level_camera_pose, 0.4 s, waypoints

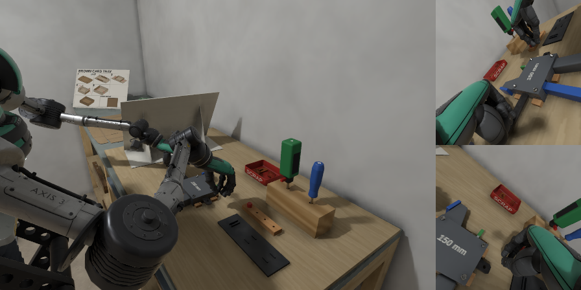R 1 434 647, 1 100 1, 84 -1 54, 0, tips 15 42 124, 21 54 126, 4 56 125, -12 54 122, -28 56 110. L -131 466 819, 27 96 -3, -96 27 10, 0, tips 21 -44 80, 18 -41 122, 7 -43 74, -10 -40 66, -23 -38 59. Base. Camera 508, 0 40 92, 100 0 0
R500608412501600501584499554000t500500500i500500500m500500500r500500500l500500500 L467617455527596497404527510000t500500500i500500500m500500500r500500500l500500500 B500500500

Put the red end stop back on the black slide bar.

R513609410500600501584499554036t500480500i500519500m500517501r500519500l501518500 L468617455526596498404526510000t500500501i499499500
